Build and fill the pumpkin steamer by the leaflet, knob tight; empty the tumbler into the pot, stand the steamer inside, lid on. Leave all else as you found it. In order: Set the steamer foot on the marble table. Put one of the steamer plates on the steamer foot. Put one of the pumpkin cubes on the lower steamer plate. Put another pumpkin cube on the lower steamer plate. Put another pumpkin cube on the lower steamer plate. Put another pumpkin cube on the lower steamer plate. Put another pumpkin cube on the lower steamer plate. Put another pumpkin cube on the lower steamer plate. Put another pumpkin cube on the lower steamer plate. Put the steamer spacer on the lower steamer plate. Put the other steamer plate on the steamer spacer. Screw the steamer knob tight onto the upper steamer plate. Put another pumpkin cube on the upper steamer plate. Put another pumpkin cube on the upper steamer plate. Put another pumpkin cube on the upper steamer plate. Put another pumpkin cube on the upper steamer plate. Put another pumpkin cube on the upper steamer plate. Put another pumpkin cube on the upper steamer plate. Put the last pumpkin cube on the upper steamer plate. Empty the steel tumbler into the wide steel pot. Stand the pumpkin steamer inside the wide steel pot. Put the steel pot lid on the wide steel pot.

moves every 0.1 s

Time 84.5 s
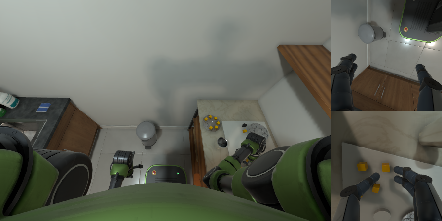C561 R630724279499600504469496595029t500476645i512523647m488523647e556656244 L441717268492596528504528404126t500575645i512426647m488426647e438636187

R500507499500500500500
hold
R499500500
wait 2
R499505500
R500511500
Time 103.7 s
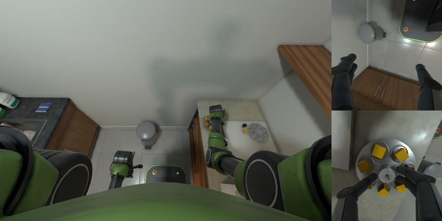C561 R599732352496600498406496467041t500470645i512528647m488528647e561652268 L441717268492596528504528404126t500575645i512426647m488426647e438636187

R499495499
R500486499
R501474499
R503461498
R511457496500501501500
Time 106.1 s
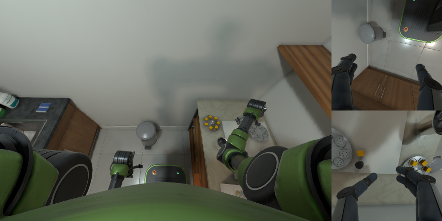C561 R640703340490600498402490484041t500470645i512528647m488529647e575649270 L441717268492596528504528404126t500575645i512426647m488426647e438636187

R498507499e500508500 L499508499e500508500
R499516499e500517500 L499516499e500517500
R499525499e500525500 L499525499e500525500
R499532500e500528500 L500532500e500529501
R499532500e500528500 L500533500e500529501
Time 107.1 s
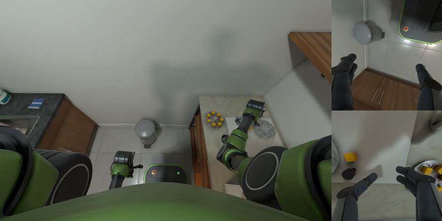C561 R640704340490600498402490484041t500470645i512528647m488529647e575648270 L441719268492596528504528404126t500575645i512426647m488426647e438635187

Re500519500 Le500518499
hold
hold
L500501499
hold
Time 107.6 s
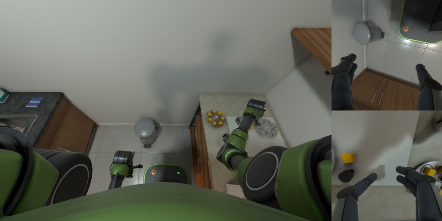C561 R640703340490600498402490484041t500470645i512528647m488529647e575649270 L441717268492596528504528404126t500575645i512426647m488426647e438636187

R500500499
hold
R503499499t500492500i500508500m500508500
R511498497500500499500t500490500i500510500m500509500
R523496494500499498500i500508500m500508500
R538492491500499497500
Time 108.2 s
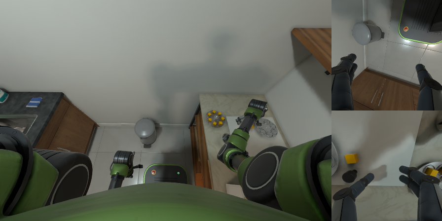C561 R642703339491600498402491484055t500463645i512535647m488535647e576649270 L441717268492596528504528404126t500575645i512426647m488426647e438636187

R551489489501499497500
R561487489501499497500
R567487489501499496500
R570487490501499496500
R569487490501498496500
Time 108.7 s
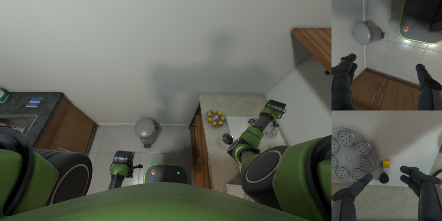C561 R667698335495600499402495482059t500461645i512537647m488538647e589643274 L441717268492596528504528404126t500575645i512426647m488426647e438636187

R566487491501498496500
R556493492501499496500
R543503494
R529512495
R516517497
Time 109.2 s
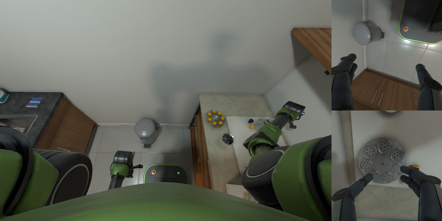C561 R689698332499600500402499480059t500461645i512537647m488538647e603633279 L441717268492596528504528404126t500575645i512426647m488426647e438636187

R507516498
hold
hold
hold
hold
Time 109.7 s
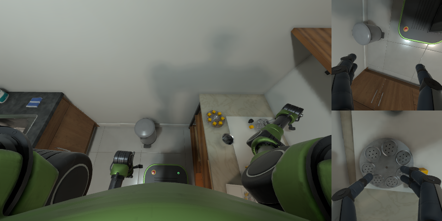C561 R692702332499600500402499480059t500461645i512537647m488538647e605631279 L441717268492596528504528404126t500575645i512426647m488426647e438636187

R498506499500500499500
R497513498
R496519498
R497521497
R498518498
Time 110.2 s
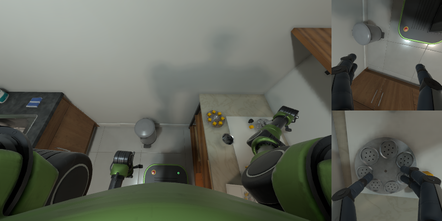C561 R691708332500600500402500480059t500461645i512537647m488538647e605630279 L441717268492596528504528404126t500575645i512426647m488426647e438636187

R498514499
hold
hold
R498504499501500500500
hold
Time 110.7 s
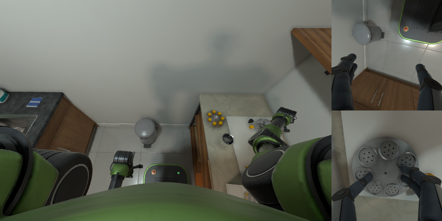C561 R691710332500600500402500480060t500460645i512538646m488538646e607629281 L441718268492596528504528404126t500575645i512426647m488426647e438636187

Rt500501501
Ri500501500
Rt500508500i500492500m500492500
Rt500512500i500488500m500488500
Rt500512500i500492500m500488500
R498504499t500512500i500501500m500502500
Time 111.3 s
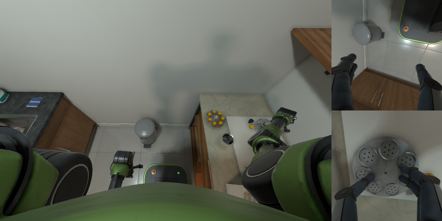C561 R692710332501600501402501480053t500465646i512537647m488534647e607630280 L441718268492596528504528404126t500575645i512426647m488426647e438636187

Rt500512497i500491498m500491498
Rt500525492i500480496m500481495
Rt500533486i500471493m500471492
hold
hold
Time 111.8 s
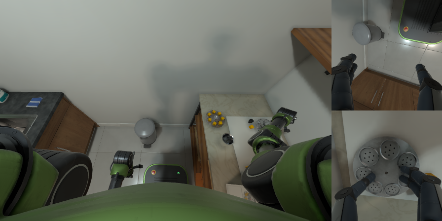C561 R692710332501600501402501480053t500466645i512538647m488535647e607630280 L441717268492596528504528404126t500575645i512426647m488426647e438636187

hold
R497500499
R497493499
R495483499
R492472501
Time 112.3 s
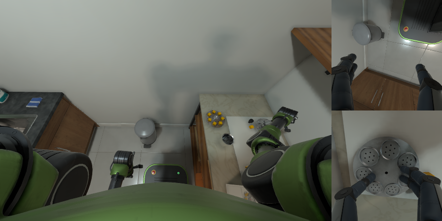C561 R690708331500600501402500480052t500467645i512537647m488535647e605631279 L441717268492596528504528404126t500575645i512426647m488426647e437636187

R481467503500501499500
R467470506
R452477509500502500500
R443484511
R437489513500503500500
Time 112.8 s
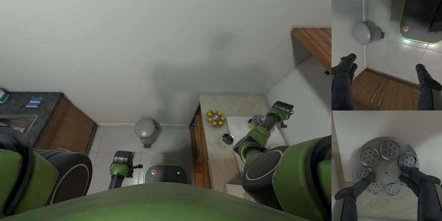C561 R675698335501600501402501482052t500467645i512537647m488535647e593640276 L441717268492596528504528404126t500575645i512426647m488426647e438636187

R435492513
R437493513499503501500
R443494511
R454495509500502501500
R466496506
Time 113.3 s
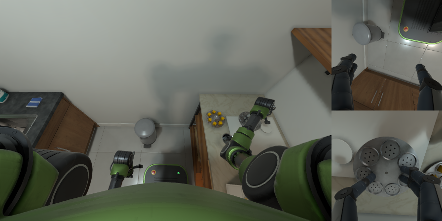C561 R652696340501600500401501486052t500467645i512537647m488536647e579647272 L441717268492596528504528404126t500575645i512426647m488426647e438636187

R478497504
hold
hold
hold
hold
R492499501500497500500
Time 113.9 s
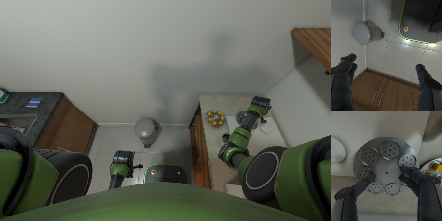C561 R648695341500600500401500486052t500467645i512537647m488535647e577648271 L441717268492596528504528404126t500575645i512426647m488426647e438636187

R484499502500494500500
R471498505500489500500
R460496508500484500500
R451495510500480500500
R446494511500478501500
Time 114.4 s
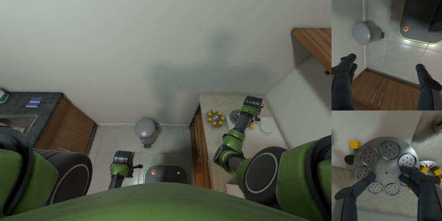C561 R635695344500600500406500467052t500467645i512537647m488535647e571651268 L441717268492596528504528404126t500575645i512426647m488426647e438636187

R444493511500478501500
R444493511500477501500
R444493511500477501500
R444493511500477501500
R446494511500478501500
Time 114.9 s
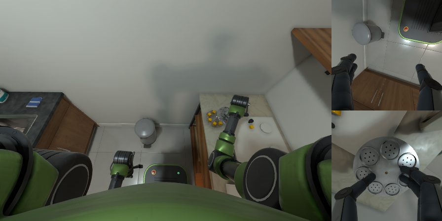C561 R614692349500600500419500441052t500467645i512537647m488535647e563653262 L441717268492596528504528404126t500575645i512426647m488426647e438636187

R450497510500480501500
R460506508500484501500
R472515505500489501500
R484519503500493501500
R492518501
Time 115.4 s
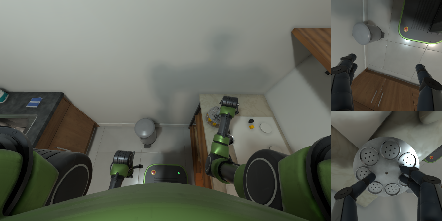C561 R599695352499600499434499425052t500467645i512537647m488535647e560654259 L441717268492596528504528404126t500575645i512426647m488426647e438636187

R497512500
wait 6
R500499499
hold
hold
R501502499501500500500
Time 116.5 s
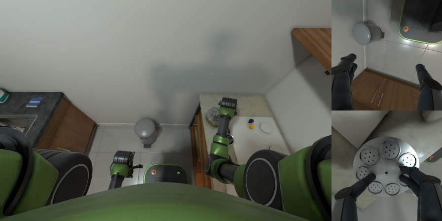C561 R598699352499600499435499424052t500467645i512537647m488535647e559654259 L441717268492596528504528404126t500575645i512426647m488426647e438636187

R501506499
R500509498
R500510499
R500510499
R500509499
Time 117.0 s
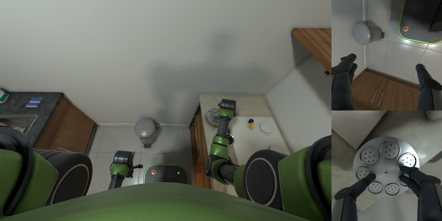C561 R598702352498600500435499424052t500467645i512537647m488536647e559655258 L441717268492596528504528404126t500575645i512426647m488426647e438636187

R500508499
R500506499
R500504499
hold
hold
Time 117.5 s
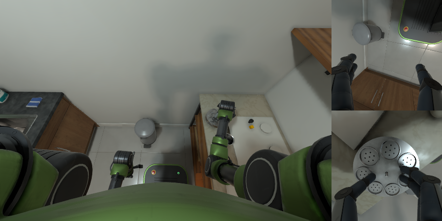C561 R598705352498600500435499424052t500467645i512537647m488536647e559655258 L441717268492596528504528404126t500575645i512426647m488426647e438636187

hold
Rt500532488
Rt500524493i500479496m500478495
Rt500507499i500491499m500492499
Rt500495501i500500499m500502500
Rt500493501i500501500m500503500
Rt500492501i500502500m500504500
Rt500493500
Ri500501500m500501500
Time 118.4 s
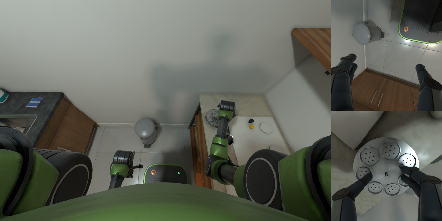C561 R599705352499600500435499424063t500459646i512538647m488539647e559655258 L441717268492596528504528404126t500575645i512426647m488426647e438636187

R500498500t500500499
R500491500t500502500
R501482499500501500500
R507473498500502500500
R516469497500504500500
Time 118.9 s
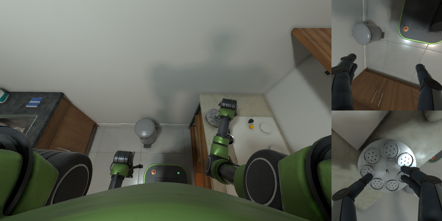C561 R600699352499600500434499425061t500460646i512539647m488539647e559654258 L441717268492596528504528404126t500575645i512426647m488426647e438636187

R533474496500507500500
R549482493499511500500
R562491491499514500500
R570495490499515500500
R573497490499516500500
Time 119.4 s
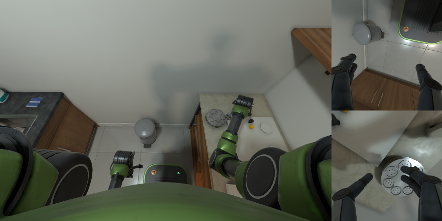C561 R621693349498600500422498437061t500460646i512539647m488539647e565653264 L441717268492596528504528404126t500575645i512426647m488426647e438636187

R574497490499516500500
R573497490499516500500
R573498490500516500500
R572498490500516500500
R569500490500516500500
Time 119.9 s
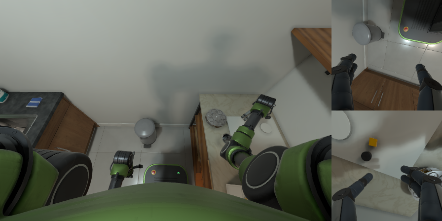C561 R652693346497600500410497457061t500460646i512539647m488539647e579647273 L441717268492596528504528404126t500575645i512426647m488426647e438636187

R558507491499513500500
R545515493500510499500
R527520495500506499500
R513519497
R504513498
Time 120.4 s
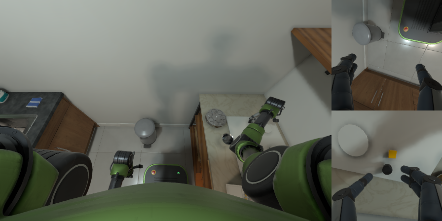C561 R666700343496600499406496467061t500460646i512539647m488539647e590641278 L441717268492596528504528404126t500575645i512426647m488426647e438636187

hold
hold
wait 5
R498498499
hold
hold
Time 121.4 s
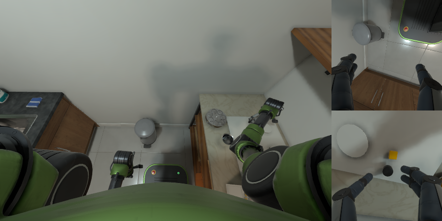C561 R666701343497600500406497467061t500460646i512539647m488539647e590641277 L441717268492596528504528404126t500575645i512426647m488426647e438636187

hold
R499501500t500504500i500496500m500496500
R498504500t500507500i500493500m500493500
R497508502t500509499i500493499m500493499
R497510503500501500500t500503500i500497500m500497500
R497513503t500505500i500495500m500495500
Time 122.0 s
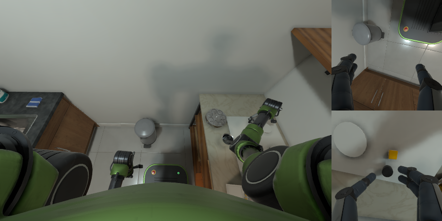C561 R666703344497600499406497467047t500468645i512532646m488532647e590641278 L441717268492596528504528404126t500575645i512426647m488426647e438636187

R497514502t500507498i500495499m500494499
R497513501t500520494i500485496m500485496
R498511500t500503500i500498500m500497500
R499509500t500495502m500502501
R499506499
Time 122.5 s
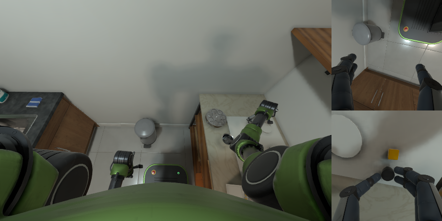C561 R665708345496600499405496468028t500479643i512524645m488523645e590640279 L441717268492596528504528404126t500575645i512426647m488426647e438636187

R499503499
R499501499
hold
hold
hold
Rt500505500i500496500m500496500
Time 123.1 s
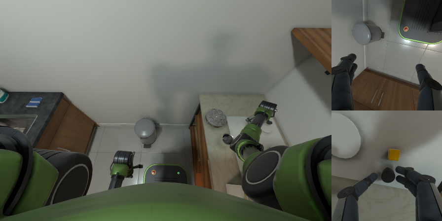C561 R665710345497600499405497468039t500471645i512527646m488527646e590640279 L441717268492596528504528404126t500575645i512426647m488426647e438636187

hold
Rt500505500i500496500m500495500
Rt500505500i500496500m500496500
Rt500505500i500496500m500496500
Rt500505500i500496500m500496500
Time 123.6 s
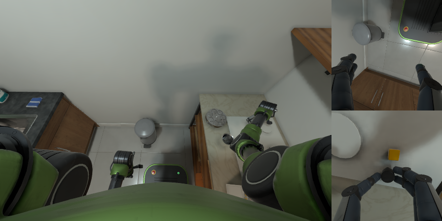C561 R665710345497600499405497468025t500479645i512521646m488521646e590640279 L441717268492596528504528404126t500575645i512426647m488426647e438636187

Rt500505500i500496500m500496500
Rt500501500i500501500m500499500
Rt500508497i500495498m500494498
Rt500515493i500488496m500488496
Rt500520490i500483494m500484494
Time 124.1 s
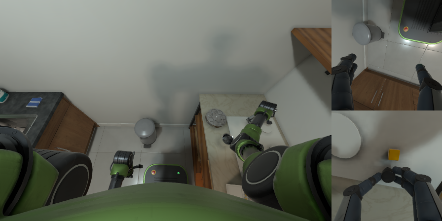C561 R665710345497600499405497468020t500482644i512520646m488520646e590640279 L441717268492596528504528404126t500575645i512426647m488426647e438636187

Rt500519492m500484494
R499495499m500483494
R499488499t500517493i500483494
R499482500
R498477502499499500500
